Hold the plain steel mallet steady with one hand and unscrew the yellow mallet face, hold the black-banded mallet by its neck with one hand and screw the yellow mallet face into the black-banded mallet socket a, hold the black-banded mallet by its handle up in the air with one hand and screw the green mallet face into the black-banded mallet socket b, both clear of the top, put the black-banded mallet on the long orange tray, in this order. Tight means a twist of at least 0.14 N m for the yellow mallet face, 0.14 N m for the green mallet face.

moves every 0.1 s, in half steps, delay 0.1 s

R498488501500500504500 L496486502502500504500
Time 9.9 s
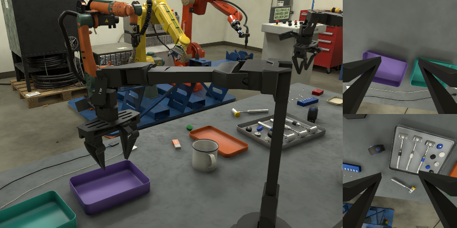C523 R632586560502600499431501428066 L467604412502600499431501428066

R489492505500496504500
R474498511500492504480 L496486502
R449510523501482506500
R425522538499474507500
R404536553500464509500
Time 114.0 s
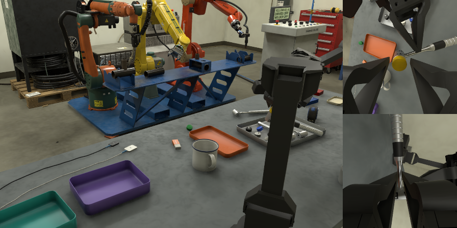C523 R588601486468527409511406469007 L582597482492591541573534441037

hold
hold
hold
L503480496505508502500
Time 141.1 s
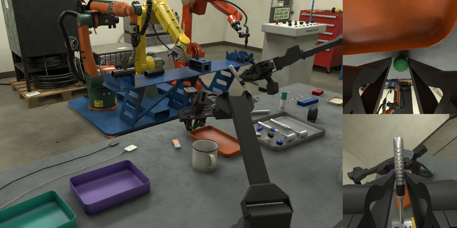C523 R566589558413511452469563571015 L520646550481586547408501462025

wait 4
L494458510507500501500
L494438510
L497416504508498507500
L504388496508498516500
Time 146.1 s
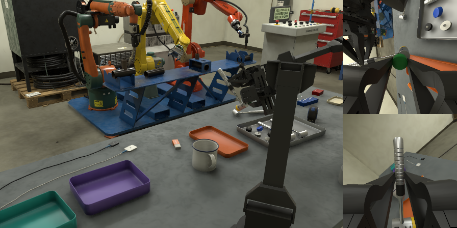C523 R553589545412505452467565569015 L569605524464558573527581448024

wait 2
R498452496 L493482513503498496500
R497448499499500512500 L489488514497496495500
R497446499 L486492516496496496500
L488492515497494495500
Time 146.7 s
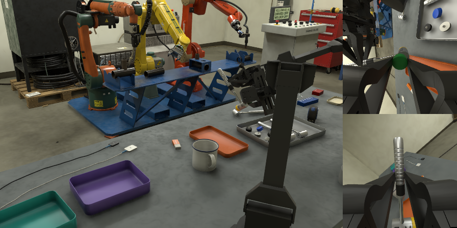C523 R553589545412505452466564569015 L569606524464560572528580447024

L490488516501498497500
L495484516
L496482518
L493482517
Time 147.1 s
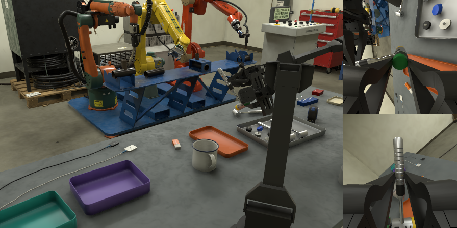C523 R552589545412505452466564569015 L568608525464563569530578445024

L490482516
L491482513
L491482513
hold
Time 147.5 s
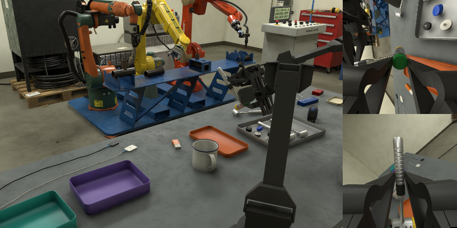C523 R552589546412505453467564569015 L568608526464563569530578445024

hold
hold
R501450488
hold
hold
L495476503
L499474498
L498478501
L498482505
L496482509
L492484511
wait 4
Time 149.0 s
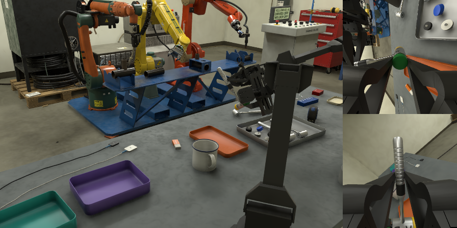C523 R552589546412505453467564569015 L567608527464562569529578445024

hold
L497484508
L504484507
L504480504
L503476501507500496500
L497474499
L491474500508498498500
L489468501
L491464504507498496500
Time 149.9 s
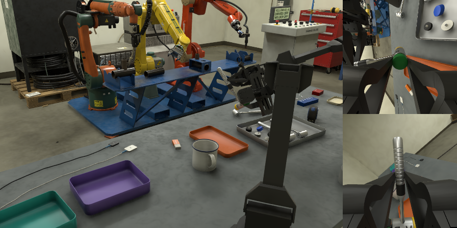C523 R552589546412505453467564569015 L567609527464562570530578446024

L489470505504498498500
L490478507
L495480507502498499500
L500478509500504504500
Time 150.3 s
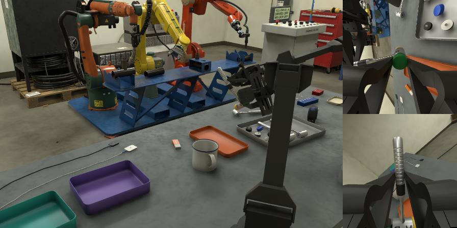C523 R552589546412505453467564569015 L567609527464562569530578445024

L496476506488528530500
L493472504472556561500
L492476506459578583500
L495480507450586592500
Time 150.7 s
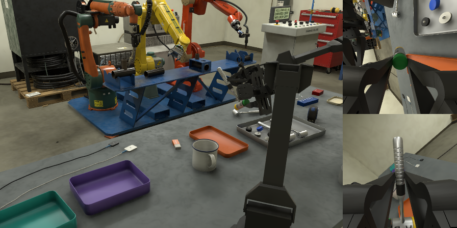C523 R552589546412505453467564569015 L567608527464563569510576436024

L500480509449588595500
L505480511449588595500
L508480512450590597500
L510480511450590597500
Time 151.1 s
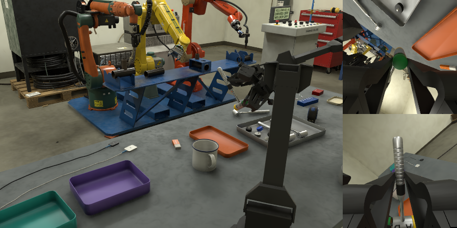C523 R552589546412505453467564569015 L567608527464564568448546428024

L509482509452590596500
L509482509452590596500
L510486506450592597500
L511490504448592598500
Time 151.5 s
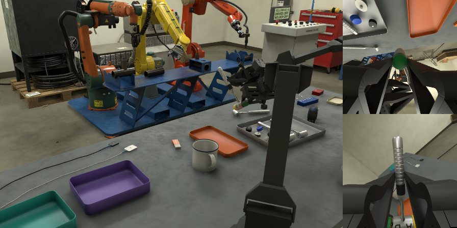C523 R552589546412505453467564570015 L567608528463565566407478470024

L511490504448592598500
L513490503450592597500
L513484504450590597500
L511480504451590599500
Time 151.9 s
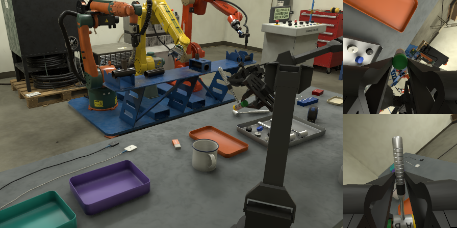C523 R552589546412505453467564570015 L567609527461565566429434523024

L510476502451590599500
L507472501453590598500
L501472502453590598500
L496472502451590599500
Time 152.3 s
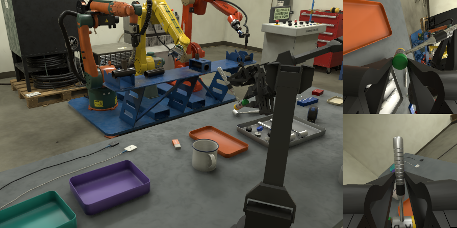C523 R552589547412505454467564569015 L568609527459563567504429570024

L493472499451588599500
L490470498453588598500
L488468499453588598500
L488468499453588598500
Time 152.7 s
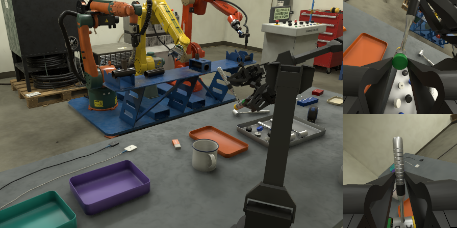C523 R552589547412505453467564569015 L568610527459561568571474565024

L488468499453588598500
L491468500452588596500
L492462502454588595500
L494458505458582590500
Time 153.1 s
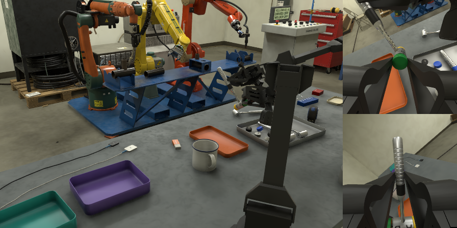C523 R552589547412505453467564569015 L567610527461560570591537518024

L494458505472560564500
hold
L497460504501512511500
hold
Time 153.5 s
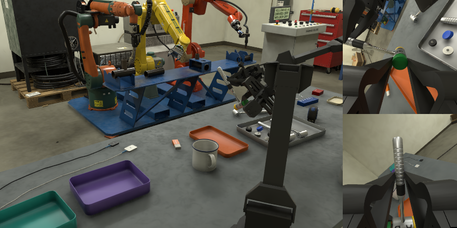C523 R552589547412505454467564570015 L567609527463561570566570474024

hold
L503462496
L506464490504502500500
L509464487
L509462487
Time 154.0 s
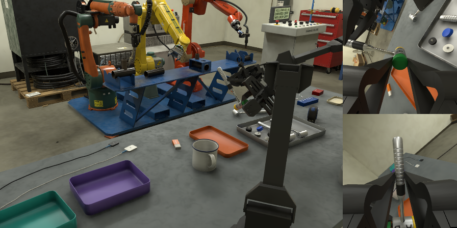C523 R552589546412505453467564569015 L567609527463561570565571473024

hold
L508462494
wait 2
L504472498
L499478498506502499513
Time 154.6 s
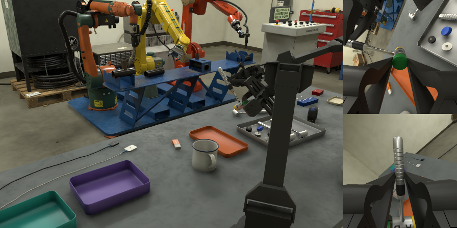C523 R552589545412505453466564569015 L567609526462561570565571473024

L499480498
hold
L498474501
L499472503509496496500
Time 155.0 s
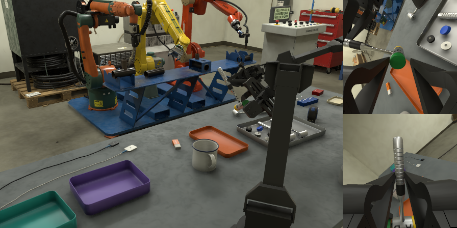C523 R552589545412505453466564569015 L567610525463561570565571472037

L503472505524470468500
L508474507541440435500
L511476508555418410500
L513476509561410400500
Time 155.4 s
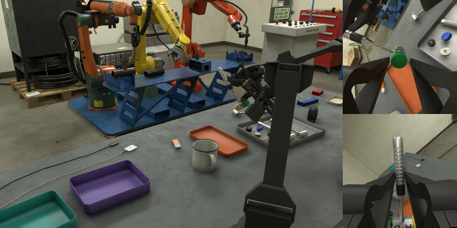C523 R552589545412505453466564569015 L567610525462561569578562489037

L511476508564408396500
L506474508564406396500
L504476509564406396500
L506476508563406394500
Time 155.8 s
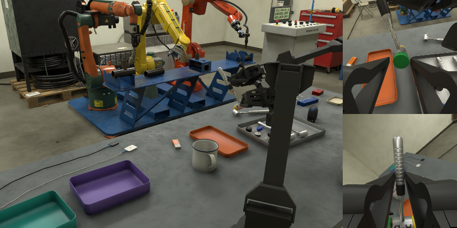C523 R552589545412505453466564569015 L567610525460561568588504548037

L508476507563406394500
L508476507563404394500
L506476508563404394500
L506476508563404394500
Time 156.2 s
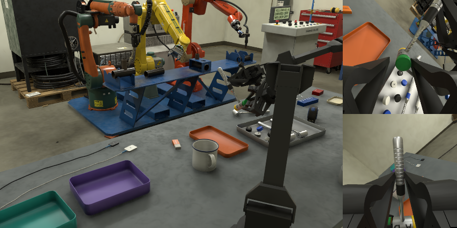C523 R552589545412505453466564569015 L567610525459562567544449574037

L504476509565404393500
L504476507565404393500
L502476508563404394500
L499476507563404394500
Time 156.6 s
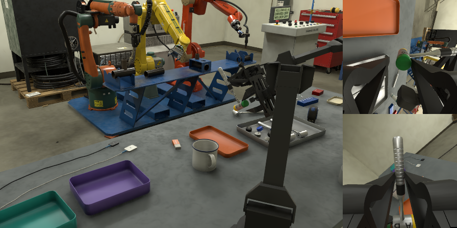C523 R552589545412505452466564569015 L568610525460564566455424547037

L501476506563404394500
L504476507565406393500
L507476505565406393500
L509476504565408393500
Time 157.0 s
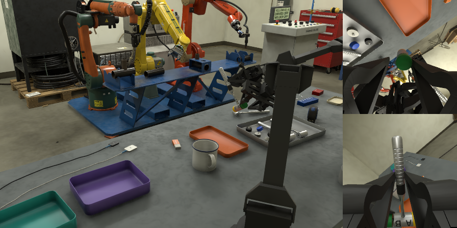C523 R552589544412505452466563569015 L567610526461565565409461485037

L509478500565408393500
L506474499565408393500
L504468500564408396500
L503462501566406395500
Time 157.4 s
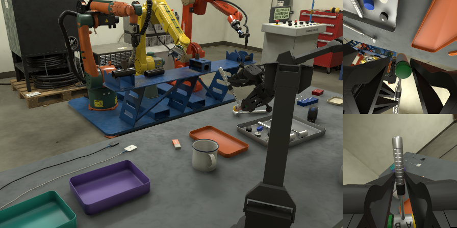C523 R552589544412505452466564569015 L568612526464565567424520439037

L501458502566406395500
L503458501564412401500
L503458501547438429500
hold
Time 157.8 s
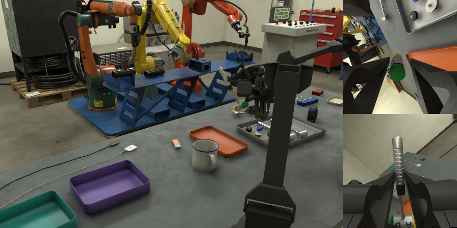C523 R552589544412505452466564569015 L568613526464564568492571430037

L504458500515490486500
hold
hold
L502450495510500497500
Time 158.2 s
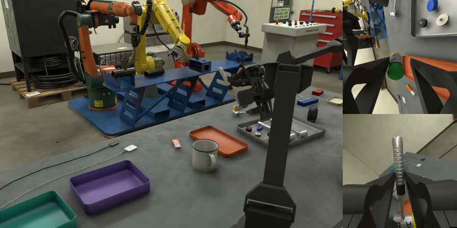C523 R552589544412505452466564569015 L568612526464563569523577441037

L500442487
L498438483
L498440483
L501446484
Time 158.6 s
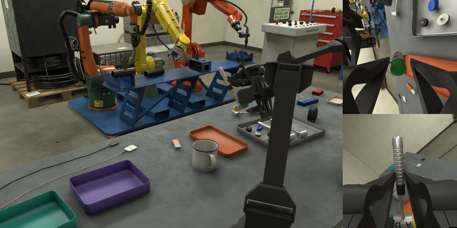C523 R552589544412505452466564569015 L567610525464563569523578442037

L502450486
hold
hold
hold
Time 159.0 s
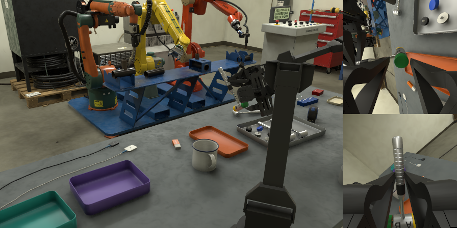C523 R552589544412505452466564569015 L567608523464562569524578442037

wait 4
L509472504
L513480512
L512482514508502498500
L512484514508502498463
hold
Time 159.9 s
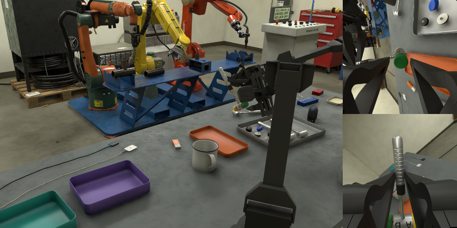C523 R552588544412505452466564569015 L567608523464562569524578442036

hold
hold
L506474508504508504500
L503474505488532533500
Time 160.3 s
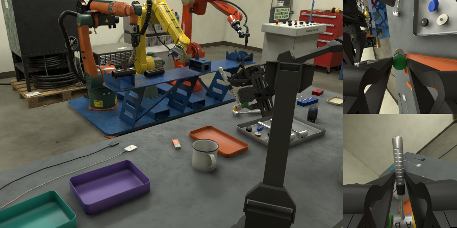C523 R552588544412505452466564569015 L567609524464562570524578443024

L500472504469562567500
L499472503456582590500
L499472503451590599500
L499472503447592600500
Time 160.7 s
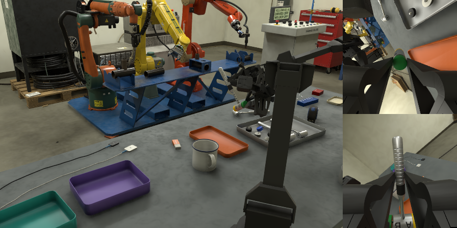C523 R552589544412505452466564569015 L567609524464563569473564428024

L499472503447594600500
L500472504447594600500
L501472506448594602500
L502472508448594602500
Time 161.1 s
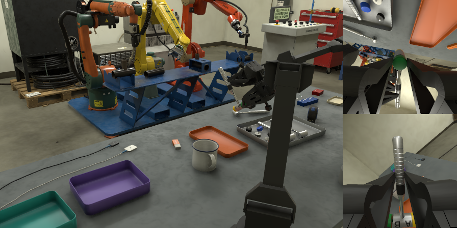C523 R552588544412505452466564569015 L567609523464565567414506449024

L503472510448594602500
L504472509448594602500
L504472509448594602500
L506472508449596604500
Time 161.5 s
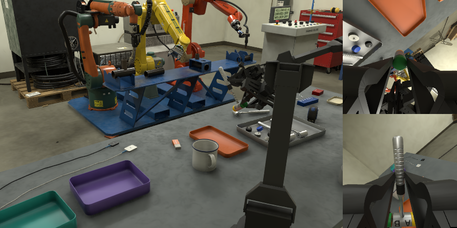C523 R552588545412505452466564569015 L566609523462565565417445507024

L506472508449596604500
L506472508448596605500
L506474508448596605500
L506476508448596605500
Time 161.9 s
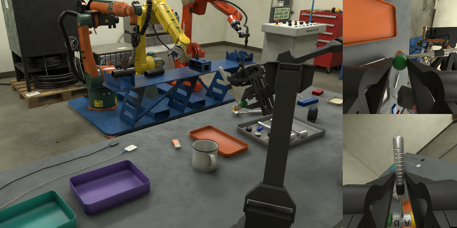C523 R552588545412505453466564569015 L566608523459564566479424561024

L505476506447596603500
L504478507448596605500
L503478505446596606500
L503478505446598606500
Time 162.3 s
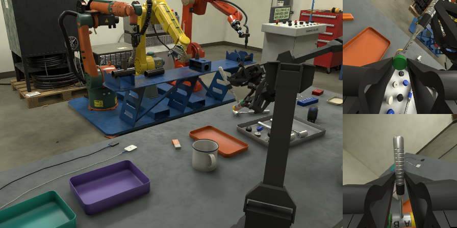C523 R552588545412504453467565569015 L566608524459562567556459572024

L504478503448596605500
L504476503447596603500
L503474501447596603500
L502472499447596603500
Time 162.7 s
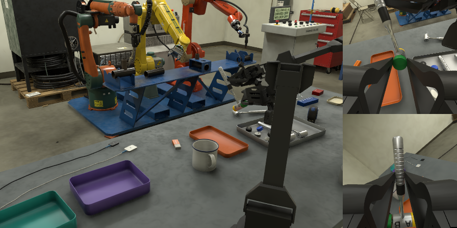C523 R552588545412505453466564569015 L567608524460560569592526530024

L502472499450590597513
L502472499467566568500
hold
hold
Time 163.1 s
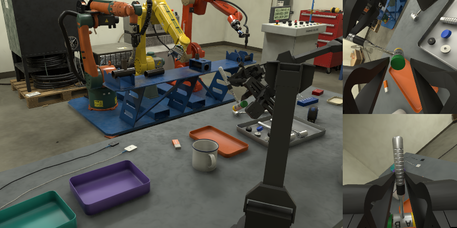C523 R552588545412505453466564569015 L567609524462561570568569476037

L496462500509498496500
L496462500526470467500
L496462500545440433500
L496462500559416408500
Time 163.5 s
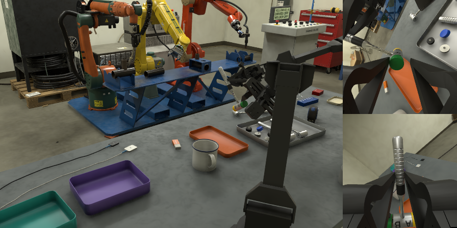C523 R552588545412505453466564569015 L567610524462561570574565483037

L498462501563408399500
L501464502564406396500
L504464504566406395500
L507464505567406392500
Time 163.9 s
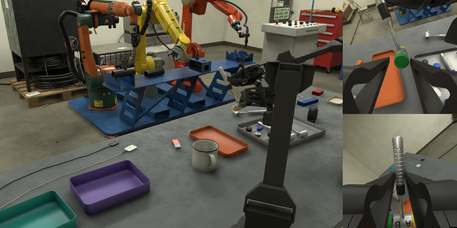C523 R552588545412505453466564569015 L566609523460561568591520536037

L508468507567406392500
L508470507565406393500
L508472507565406393500
L508476507565404393500
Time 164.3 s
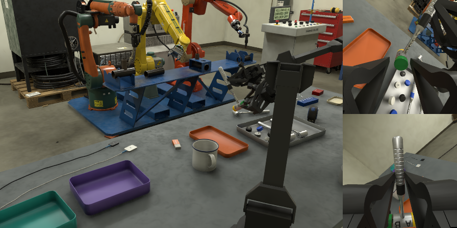C523 R552588545412505453466564569015 L566608523459562567542447574037

L506478508565404393500
L506478508565406393500
L505476506565406393500
L504476507565406393500
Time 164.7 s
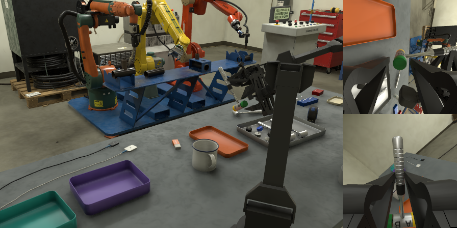C523 R552588545412505453466564569015 L567608523460564566462423551037

L502474508564404392500
L499472507564404392500
L497470508565404393500
L496466509567404392500
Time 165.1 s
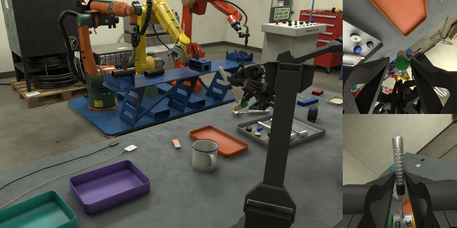C523 R552588545412505453466564569015 L567609523462566565410457492037

L496466506567404392500
L496466504565404393500
L495466503565406393500
L495462503566404395500
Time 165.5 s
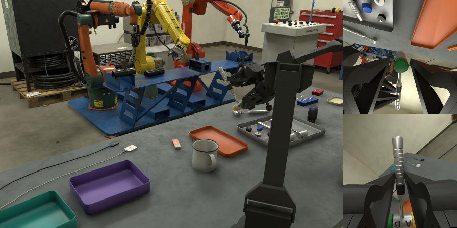C523 R552588545412505453466564569015 L568610524464565567420515442037

L492462502566404395500
L494460501566404395500
L494462501564410401500
L496460502549436428500
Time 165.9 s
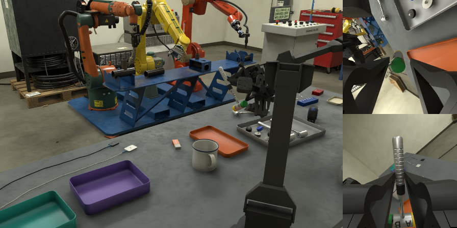C523 R552588545412505453466564569015 L567610524464564568496572431037

hold
hold
L500462500
L498460501
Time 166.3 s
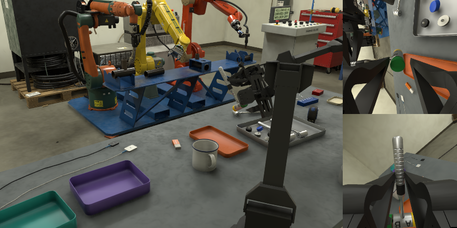C523 R552588545412505453466564569015 L567610524464562569527578444037

L494450501510500497500
L490440503512500496500
L490440503
L488446504510500497463
hold
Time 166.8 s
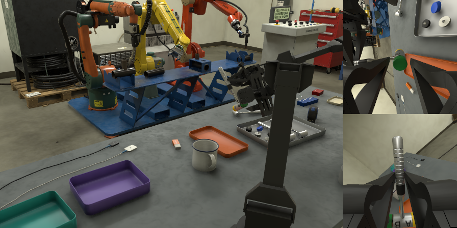C523 R552588545412505453466564569015 L567608524464562570528578445037

L495454503
hold
L495454503507504505500
L496460502490530534500
